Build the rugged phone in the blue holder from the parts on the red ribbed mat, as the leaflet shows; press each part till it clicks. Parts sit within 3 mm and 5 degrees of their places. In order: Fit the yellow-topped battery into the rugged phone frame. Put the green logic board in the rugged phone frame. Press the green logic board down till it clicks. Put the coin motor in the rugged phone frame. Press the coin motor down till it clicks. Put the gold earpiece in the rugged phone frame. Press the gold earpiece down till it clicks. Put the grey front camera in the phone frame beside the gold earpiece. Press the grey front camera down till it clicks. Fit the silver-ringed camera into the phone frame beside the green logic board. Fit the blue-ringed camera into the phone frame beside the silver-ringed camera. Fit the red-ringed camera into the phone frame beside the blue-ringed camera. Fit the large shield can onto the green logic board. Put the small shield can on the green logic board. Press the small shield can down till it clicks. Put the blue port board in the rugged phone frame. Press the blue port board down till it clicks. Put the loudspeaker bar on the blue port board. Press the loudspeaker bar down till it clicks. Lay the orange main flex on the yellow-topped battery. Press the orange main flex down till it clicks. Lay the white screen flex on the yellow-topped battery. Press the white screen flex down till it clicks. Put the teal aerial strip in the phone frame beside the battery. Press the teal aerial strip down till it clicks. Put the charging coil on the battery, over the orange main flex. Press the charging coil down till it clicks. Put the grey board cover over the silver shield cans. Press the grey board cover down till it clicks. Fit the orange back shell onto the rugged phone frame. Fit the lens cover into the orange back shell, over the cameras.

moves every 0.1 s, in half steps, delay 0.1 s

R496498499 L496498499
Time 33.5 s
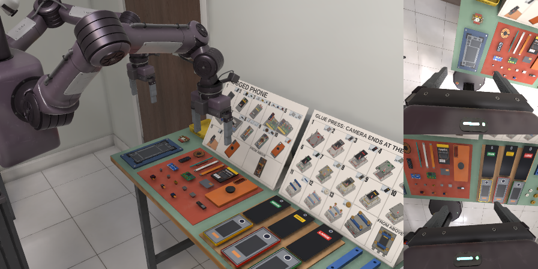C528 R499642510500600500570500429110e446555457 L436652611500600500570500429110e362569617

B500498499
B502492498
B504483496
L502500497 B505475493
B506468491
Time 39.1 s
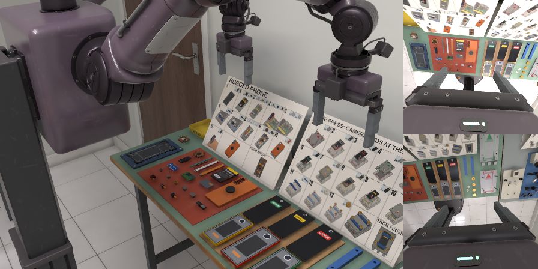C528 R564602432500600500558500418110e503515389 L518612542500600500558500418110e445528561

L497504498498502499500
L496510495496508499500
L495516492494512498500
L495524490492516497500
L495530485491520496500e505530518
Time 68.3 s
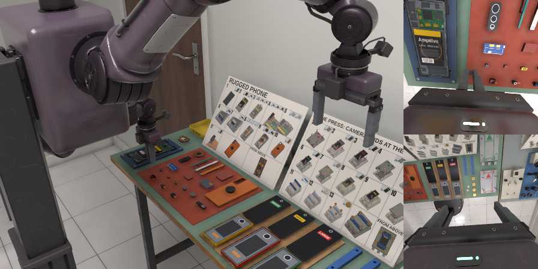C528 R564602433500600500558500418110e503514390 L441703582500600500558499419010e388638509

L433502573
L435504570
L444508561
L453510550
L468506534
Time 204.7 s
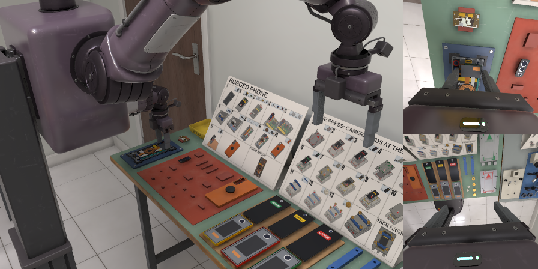C528 R564602433500600500558500418110e503514390 L448706616500600500558500419054e404635539

L498500499500500500460
L498500499500500500469
hold
hold
L497500501
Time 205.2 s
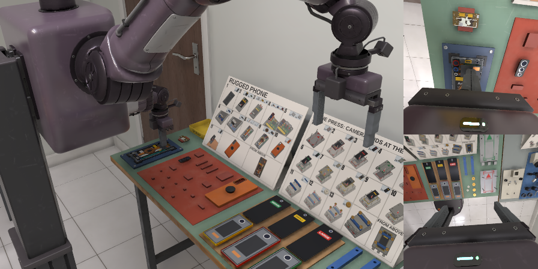C528 R564602433500600500558500418110e503514390 L448706616500600500558500419000e404635539

L497504501
L498508499
L498512499
L497514498
L496518495
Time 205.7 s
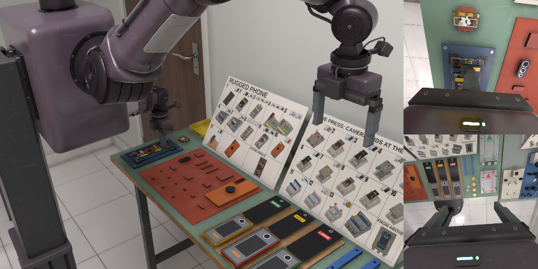C528 R564602432500600500558500418110e503514390 L448707616500600500558500419000e404635539

L494522494
L494524494
hold
hold
L497508498
L498494499
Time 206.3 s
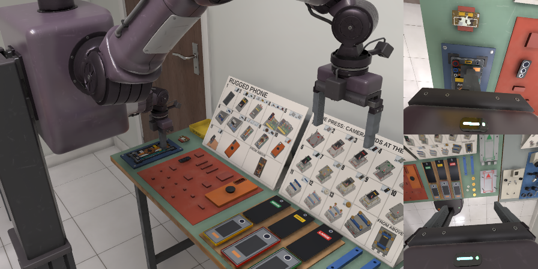C528 R564602432500600500558500418110e504514390 L448707616500600501559501419000e403635539

L504486493498500499500
L508482488
L505488489
Le496498509
L498498499
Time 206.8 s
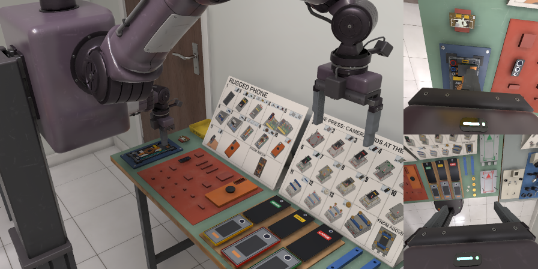C528 R564602433500600500558500418110e503514390 L450705614500600500558500419000e404636537

Le494494517
hold
L510498485500500500540e496498509
L535498454500500500540
L551498433500500500540
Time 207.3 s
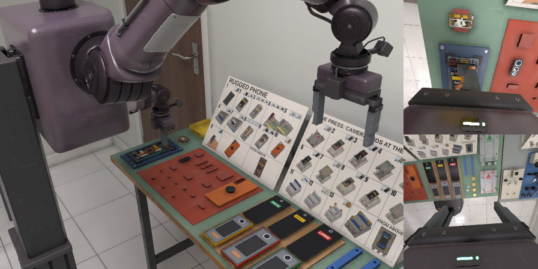C528 R564602433500600500558500418110e503514390 L451705613500600500559500419000e402635540

L560498422498500499540
L561498421500500500540
L560500422500500500540
L561500425498500499540
L559500424498500499540
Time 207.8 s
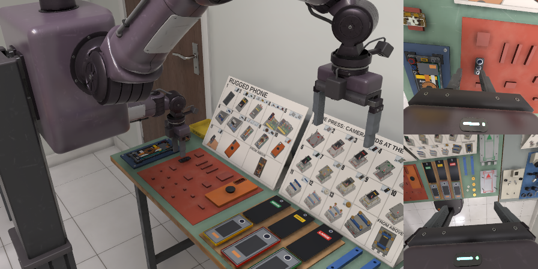C528 R564602432500600500558500418110e503514390 L467704593500600500559500419048e403637532

L560500422500500500528
L560498422
L562498423
L559498424
L559498424
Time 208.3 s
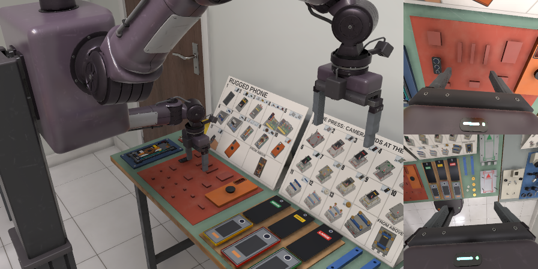C528 R564602432500600500558500418110e503514390 L485705571500600500559500419090e407637528

L559498424
L562500423
L562498423
L557498427
L550498435
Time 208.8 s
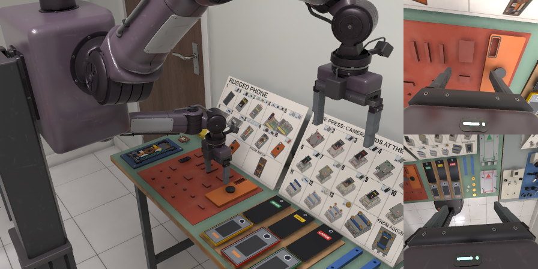C528 R564602432500600500558500418110e503514390 L503704550500600500559500419090e417635526

L538498449
L525498466
L511498483
L502498494
hold
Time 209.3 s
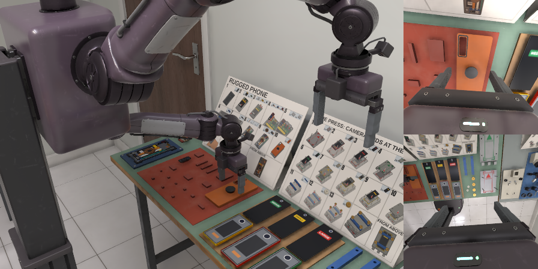C528 R564602432500600500558500418110e503514390 L513704538500600500559500419090e425632524

hold
hold
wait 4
L496498502
hold
L497498501
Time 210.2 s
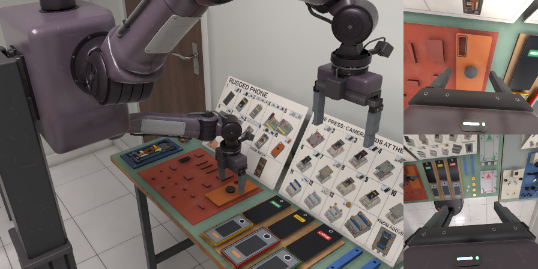C528 R564602432500600500558500418110e503514390 L513704538500600500559500419090e425632524

hold
hold
L497510498501500498500
L497520498
L496522499
L497518501
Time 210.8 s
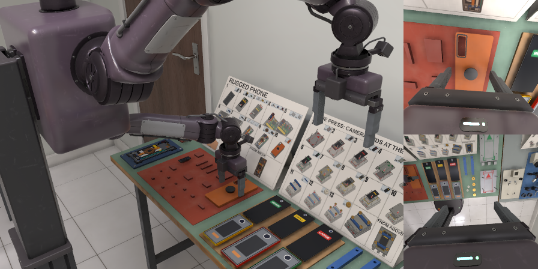C528 R564602432500600500558500418110e503514390 L513707538500600500559500419090e425632524

L497512501
L497506501
L497502501
hold
hold
L498498499500500500480
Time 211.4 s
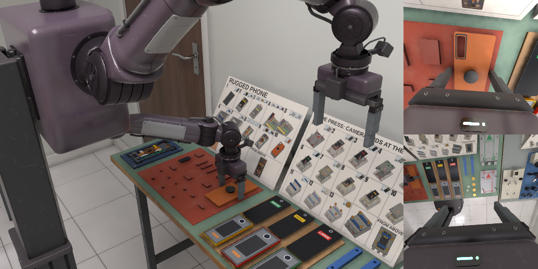C528 R564602432500600500558500418110e503514390 L513710538500600500559500419090e425632525

hold
hold
hold
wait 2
L497498501
L497490501
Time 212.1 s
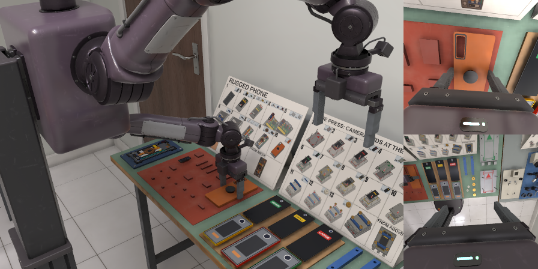C528 R564602432500600500558500418110e503514390 L513710538500600500559500419079e426632525

L495478504
L486466510
L474460521
L452472545
L432488563
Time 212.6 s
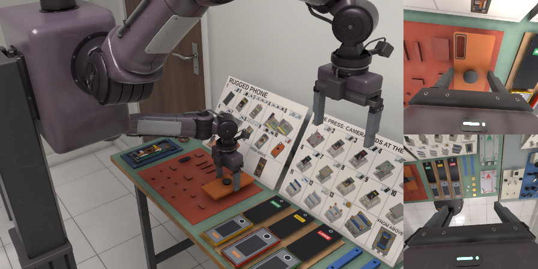C528 R564602432500600500558500418110e503514390 L510704540500600500559500419079e421633524

L423498571
L421498573
L424498572
L425500571
L423500571
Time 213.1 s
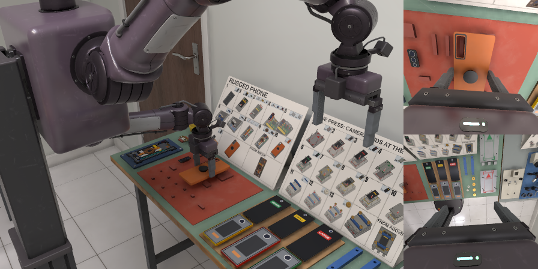C528 R564602433500600500558500418110e503514390 L488702561501600500559500419079e407637524

L423500571
L424500572
L423500574
L421500573
L423498571
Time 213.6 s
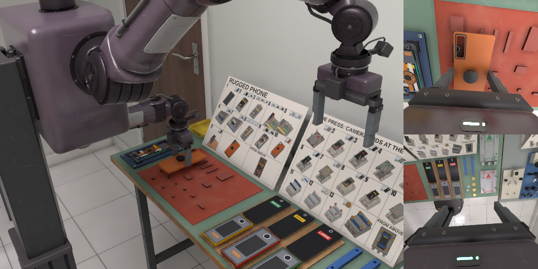C528 R564602432500600500558500418110e503514390 L467702581501600500559500419079e399638523

L423498571
L424500572e498498525
L425502571e499496531
L428502567
L437504559
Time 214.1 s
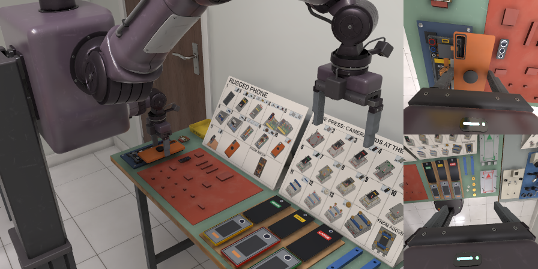C528 R564602433500600500558500418110e503514390 L446703600500600500559500419079e397638527

L447506549
L465506532
L481502519
L491500506
hold
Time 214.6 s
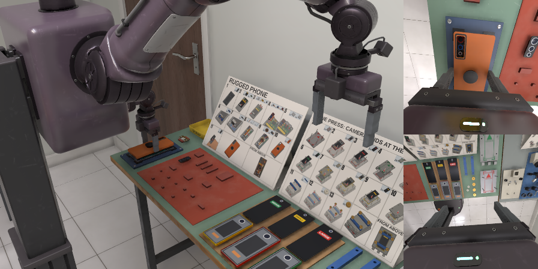C528 R564602433500600500558500418110e503514390 L436704610500600500559500419079e396637532

hold
hold
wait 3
L499504502
L499510502
L499512502
